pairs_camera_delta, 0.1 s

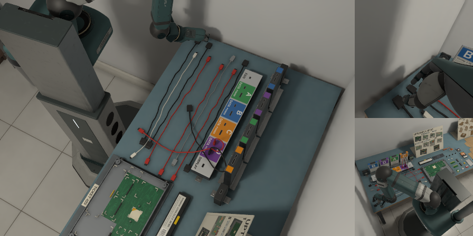R 98 -337 1709, 27 4 96, 96 9 -28, 18, tips 15 24 125, 15 70 125, 7 44 74. Base. Camera 1431, -7 -44 -89

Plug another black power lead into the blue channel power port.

position x=-6 y=+4 z=-3 rotation rx=+2.3 ry=-0.4 rz=+2.8 grip=+1 thumb thumb_x=+0 thumb_y=+0 thumb_z=+0 index index_x=+0 index_y=+0 index_z=+0 middle middle_x=+0 middle_y=+0 middle_z=-1 | base forward=+0 left=+0 turn_left=+0.0
